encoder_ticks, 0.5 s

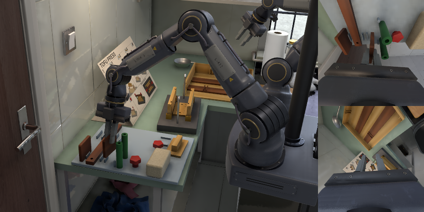R joints 3 -39 -23 123 -30 54 -77, 252 -432 1114, 50 -16 -85, -68 54 -50, 29. L joints -29 55 -41 83 -7 52 93, 551 244 906, 2 31 -95, -100 6 0, 9. Torso joints 525. Base. Camera 2 1231 1598, 32 -84 -45, -93 -37 3
2080,1607,1790,3449,1707,2662,1174,29,1713,2669,1578,2988,1964,2635,3107,9,525,0,0,2048

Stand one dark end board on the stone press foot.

2080,1608,1789,3449,1708,2662,1174,29,1593,2552,1589,2994,1904,2736,3017,8,525,0,0,2048
